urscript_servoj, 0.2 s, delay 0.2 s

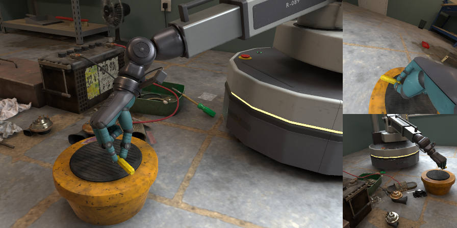R joints -6 74 140 35 -45 -26, 722 180 166, -11 32 -94, 94 34 1, 0, tips 15 40 121, 16 60 122, 7 33 70, -8 29 64, -17 31 56. Torso joints 16. Camera 793 685 517, -31 -84 -45, -94 34 3
servoj([-0.1086, 1.2981, 0.140, 0.6112, -0.7808, -0.4489])
rq_move(255)
set_thumb([0.015, 0.040, 0.121])
set_index([0.016, 0.060, 0.122])
set_middle([0.007, 0.033, 0.070])
set_ring([-0.008, 0.029, 0.064])
set_little([-0.017, 0.031, 0.056])
set_torso([0.016])

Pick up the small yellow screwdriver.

servoj([-0.0987, 1.2865, 0.143, 0.6471, -0.7931, -0.4663])
set_thumb([0.019, 0.060, 0.112])
set_index([0.019, 0.041, 0.116])
set_middle([0.007, 0.032, 0.071])
set_ring([-0.008, 0.028, 0.064])
set_little([-0.017, 0.031, 0.058])
